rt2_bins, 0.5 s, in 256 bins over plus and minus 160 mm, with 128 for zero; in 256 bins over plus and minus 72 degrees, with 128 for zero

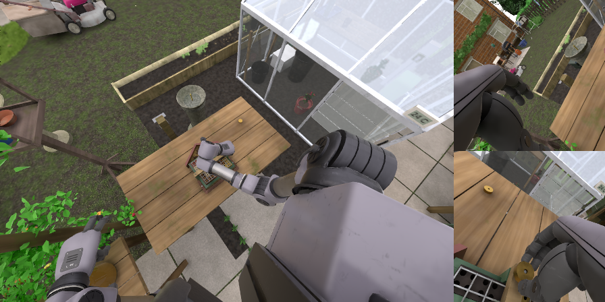R 354 -327 116, 0 0 -100, -49 -87 0, 20, tips 11 27 124, 22 63 125, 5 61 125, -12 43 55, -28 40 51. L 479 201 422, 34 -2 -94, -63 74 -24, 72, tips 15 -4 124, 24 -90 126, 5 -90 125, -11 -40 66, -27 -38 59. Base. Head -60 69. Camera 188 -48 954, 18 -31 -93, -87 -50 0

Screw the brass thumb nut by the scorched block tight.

0 128 128 128 128 128 128 174 117 97 138 129 147 133 128 147 135 128 128 128 128 128 128 128 128 128 128 128 128 65 128 128 128 128 128 128 128 128 128 128 128 128 128 128 128 128 128 128 128 128
